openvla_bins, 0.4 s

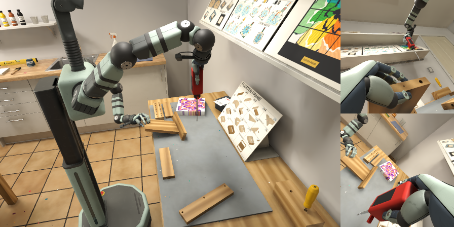R 105 -137 859, 3 85 52, 2 -52 85, 35, tips 10 14 104, 17 61 105, 4 62 105, -11 61 102. L -148 63 1292, 65 56 -51, -35 82 46, 12, tips 15 -22 105, 25 -46 105, 3 -48 104, -10 -49 101. Base. Camera 816, -7 -85 -53

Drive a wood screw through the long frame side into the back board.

128 128 128 128 128 128 64 129 128 128 128 128 128 128 128 128 128 128 128 126 173 135 133 146 79 0 128 128 128 128 130 127 128 128 128 128 128 128 128 128 128
